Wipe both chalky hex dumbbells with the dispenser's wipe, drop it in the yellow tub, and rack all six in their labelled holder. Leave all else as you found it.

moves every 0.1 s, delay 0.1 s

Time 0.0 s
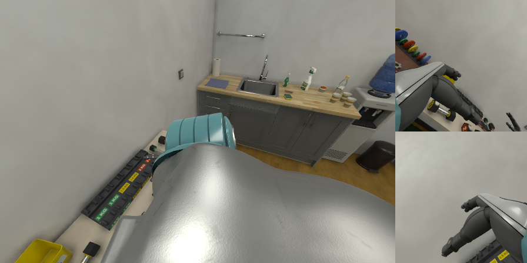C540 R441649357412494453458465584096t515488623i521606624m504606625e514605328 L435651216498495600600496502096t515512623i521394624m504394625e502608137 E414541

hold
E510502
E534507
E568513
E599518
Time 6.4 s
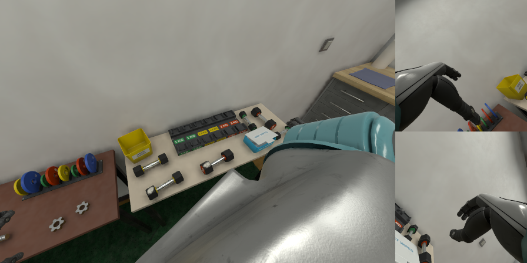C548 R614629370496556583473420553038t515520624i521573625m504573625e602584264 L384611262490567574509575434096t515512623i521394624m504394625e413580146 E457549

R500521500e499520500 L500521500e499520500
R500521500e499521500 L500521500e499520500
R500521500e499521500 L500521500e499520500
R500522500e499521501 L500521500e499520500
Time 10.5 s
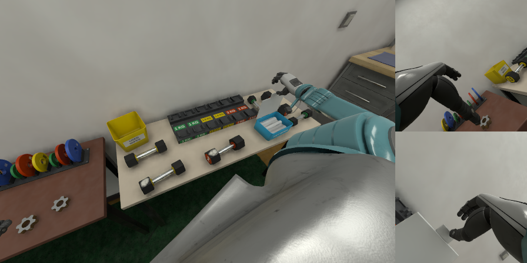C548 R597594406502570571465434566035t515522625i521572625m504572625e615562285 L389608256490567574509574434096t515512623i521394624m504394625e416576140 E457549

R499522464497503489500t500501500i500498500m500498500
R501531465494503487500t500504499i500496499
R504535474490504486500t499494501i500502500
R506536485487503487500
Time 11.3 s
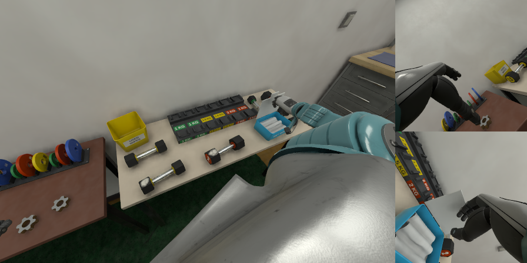C548 R601616389531580551455466582031t515524624i521570625m504570625e616562279 L389608256490567574509574434096t515512623i521394624m504394625e416576140 E457549

R508525508487502492500e496497528
R506518506490501494500e496499521
R503510502494501496500e498498512
Re499500505
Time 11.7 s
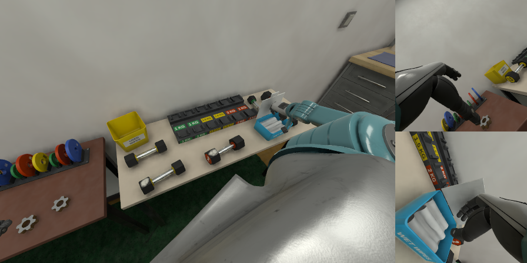C548 R606628391542584533454489588031t515524624i521570626m504570625e614560291 L389608256490567574509574434096t515512623i521394624m504394625e416576140 E457549

R500500500500500500500 L500500500
hold
R500500500
R500506500
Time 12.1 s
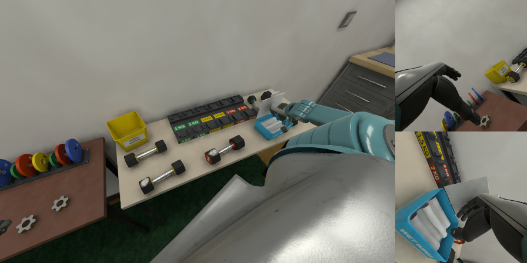C548 R606628391543584532454490588031t515524624i521570626m504570625e614560292 L389608256490567574509574434096t515512623i521394624m504394625e416576140 E457549

R500517501e494518499
R499526501e491525499
R499530500e490525501
R500530500t500505500i500494500m500495500
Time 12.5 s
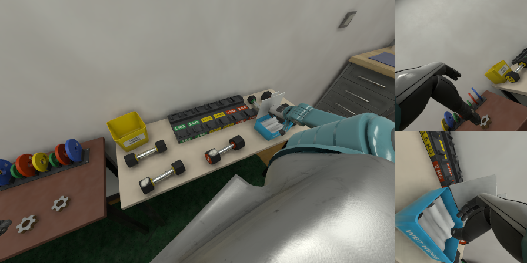C548 R605636391543584532454490588031t515524624i521570626m504570625e611568292 L389608256490567574509574434096t515512623i521394624m504394625e416576140 E457549

R500527500
R499519500i500494500m500495500
Rt500504500i500494500m500495500
R500502500t501504500i500494500m500495500
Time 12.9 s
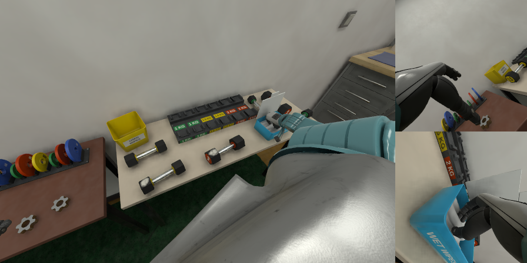C548 R605645392543584533454490588021t514528624i521564626m504565625e608573292 L389608256490567574509574434096t515512623i521394624m504394625e416576140 E457549

Ri500494500m500495500
Rt501504500i500493499m500495500
Rt500504500i500492499m500495500
Rt500504500i500492499m500495500
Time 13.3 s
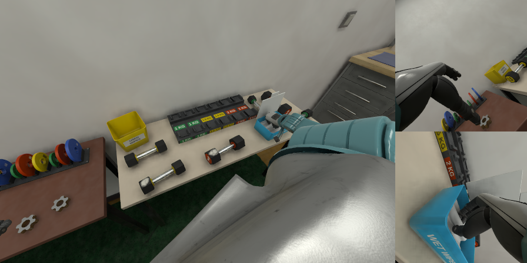C548 R605645392543584533454489588011t515533624i521559626m504559625e608573292 L389608256490567574509574434096t515512623i521394624m504394625e416576140 E457549

Rt500504500i500493499m500495500
Rt500504500i500493499m500495500
Rt500504500i500493499m500495500
Rt500504500i501493499m500495500
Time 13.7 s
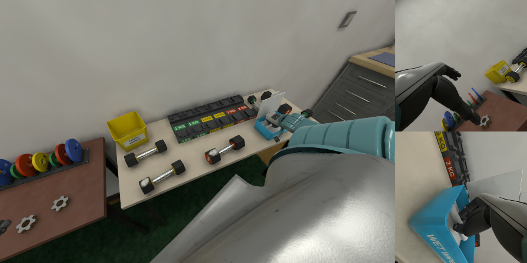C548 R605644392543584533454489588001t515537624i521553626m504553626e608573292 L389608256490567574509575434096t515512623i521394624m504394625e416576140 E457549

Rt500504500m500495500
Rt500505500
R501503498t500504499i499497499m500498499
Rt502517494i498489495m500494496
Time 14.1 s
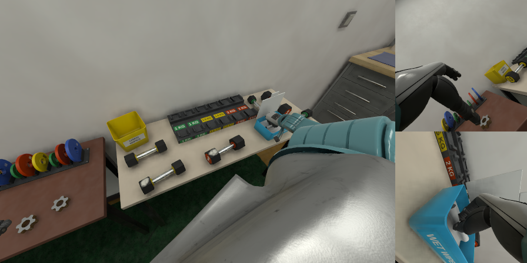C548 R605644392543584533454489588000t515537626i522550625m504549626e608573292 L389608256490567574509575434096t515512623i521394624m504394625e416576140 E457549

Rt503529487i497481491m501490494
R503493498t505537482i497475487m501487493
R503478498
R501460500t504533485i497478489m500489494
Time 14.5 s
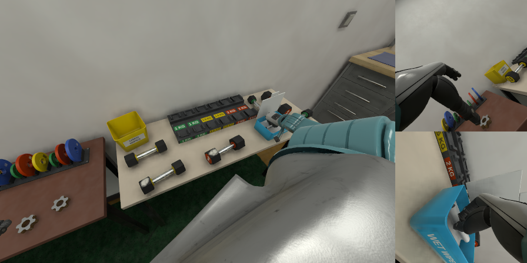C548 R606643391543584532454490588000t515538625i521549625m505548626e610570291 L389608256490567574509574434096t515512623i521394624m504394625e416576140 E457549

R500449500499500500500t503526489i498483492m500491495e513473493
R500444501496501502500t502519493i498487495m500494497e511473495
R499443503492501504500t503522491i498485493m501493496e508476500
R497447505488500507500t503525489i499482492m500492495e504480508
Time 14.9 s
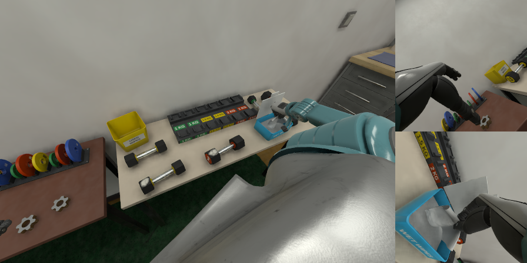C548 R606622391542586529455492589000t514539625i520550625m504547626e615559290 L389608257490567574509575434096t515512623i521394624m504394625e416576140 E457549

R496453506485499509500t504528488i499480491m501491495e499488516
R492460508486499512500t504531485i497478489m502490494e494499521
R487466510489498516500t505535483i497477488m501489494e491506522
R483473512495498518500t505536482i496477488m502489494e489513519
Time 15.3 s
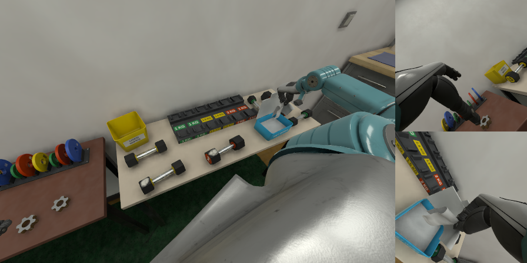C548 R603603394528595512454502589000t514539625i522548625m502546625e613558298 L389608257490567574509575434096t515512623i521394624m504394625e416576140 E457549

R480482513501499518500e490515513
R478490514506499518500t505533484i496479489e493513506
R477495515508499518500t503526489i497484492m500491495e494512504
R476501523508500515500t502519493i497489495m499494496
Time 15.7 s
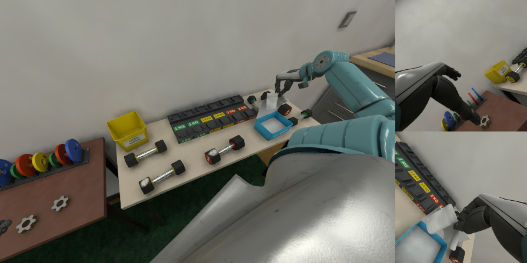C548 R593596399502599515453487587000t515539625i522548625m505548626e610563302 L389608257490567574509574434096t515512623i521394624m504394625e416576140 E457549

R473510533506500511500
R475514536503500507500
R482513531t504522491i501485493m501493496
R490509520501500500500t505526489i502482492m502491495
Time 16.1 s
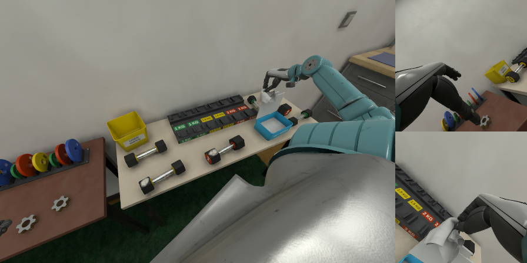C548 R582600412488597521455475586000t513539625i517550625m503548625e604563312 L389608256490567574509574434096t515512623i521394624m504394625e416576140 E457549

Rt505529488i500480491
Rt503527489i497482492
Rt502519493i498488495m497493496
hold
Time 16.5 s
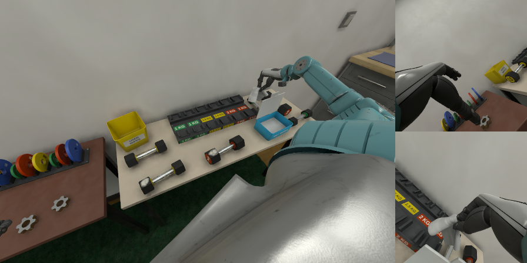C548 R581602416488597522455475586000t516538625i522548625m508548626e603563314 L389608257490567574509574434096t515512623i521394624m504394625e416576140 E457549

hold
hold
Rt503520493
hold
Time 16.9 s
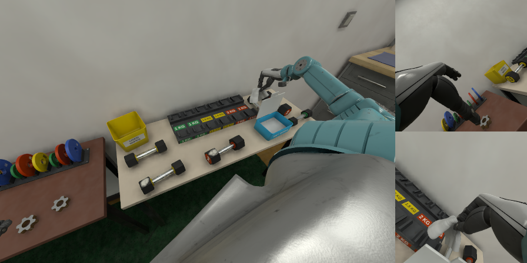C548 R581602416488597522455475586000t514538625i519549625m504548626e603563314 L389608257490567574509574434096t515512623i521394624m504394625e416576140 E457549

hold
hold
hold
hold
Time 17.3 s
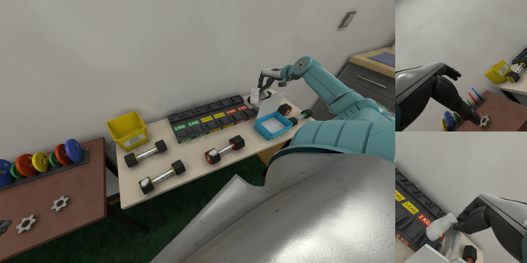C548 R581602416488597522455475586000t513538625i519549625m504548626e603563314 L389608257490567574509574434096t515512623i521394624m504394625e416576140 E457549

hold
hold
hold
hold
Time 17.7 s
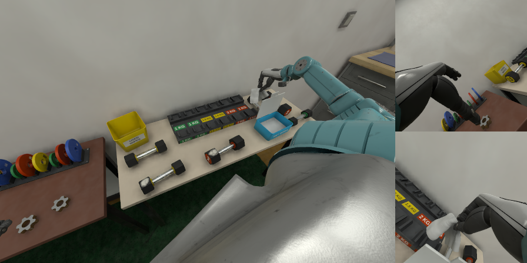C548 R581602416488597522455475586000t513538625i519549625m504548626e603563314 L389608257490567574509574434096t515512623i521394624m504394625e416576140 E457549

hold
hold
R500503500
R502516496
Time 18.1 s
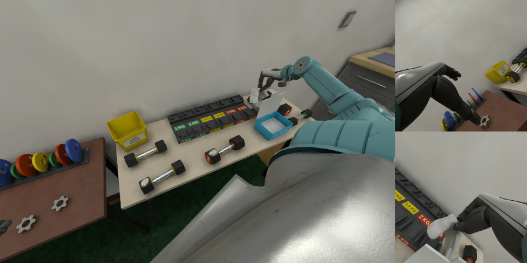C548 R581602416488597522455475586000t513538625i519549625m504548626e603563314 L389608257490567574509574434096t515512623i521394624m504394625e416576140 E457549

R506528488
R513527474503500502500e507523470
R519518462507500504500e511528453
R525510452511500506500e508534440
